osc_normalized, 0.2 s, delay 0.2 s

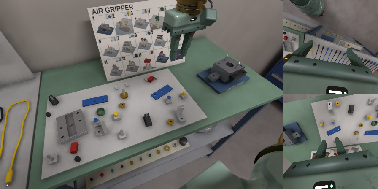R 440 -319 1072, 0 1 -100, 5 100 1, 30. L 268 411 1124, 0 0 -100, 0 100 0, 110. Base. Head -29 49. Camera 159 -37 1312, 58 -32 -75, -48 -88 0

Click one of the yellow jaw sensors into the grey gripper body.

[-0.062, -0.104, -0.219, 0.001, 0.000, -0.040, 0.46, 0.000, 0.000, 0.000, 0.000, 0.000, 0.000, -1.00, 0.000, 0.000, 0.000, 0.000, 0.000]
